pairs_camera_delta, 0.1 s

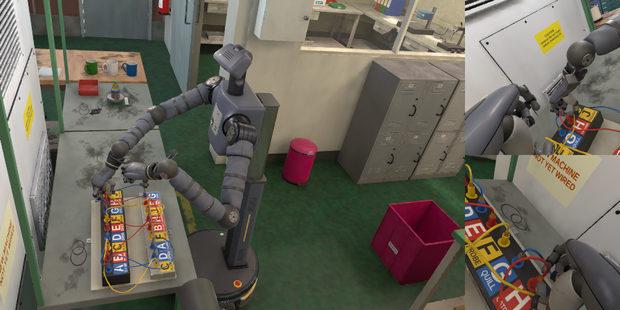R -549 186 1670, -2 89 45, -71 30 -64, 5, tips 18 32 107, 18 62 108, 6 44 74, -10 40 66, -21 39 60. L -392 101 1527, -39 58 71, 86 51 5, 35, tips 15 -13 111, 15 -81 112, 7 -43 75, -10 -40 66, -21 -39 60. Base. Camera 1237, 14 -82 -55

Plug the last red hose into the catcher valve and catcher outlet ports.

R: position x=+0 y=+0 z=+0 grip=-5 thumb thumb_x=+0 thumb_y=+4 thumb_z=+0 index index_x=+1 index_y=-5 index_z=+0 middle middle_x=+0 middle_y=+0 middle_z=+0 ring ring_x=+0 ring_y=+0 ring_z=-1 little little_x=+0 little_y=+0 little_z=+0 | L: position x=+0 y=+0 z=+0 grip=+1 thumb thumb_x=-1 thumb_y=+0 thumb_z=+0 middle middle_x=+0 middle_y=+0 middle_z=+0 little little_x=+0 little_y=+0 little_z=+0 | base forward=+0 left=+0 turn_left=+0.0
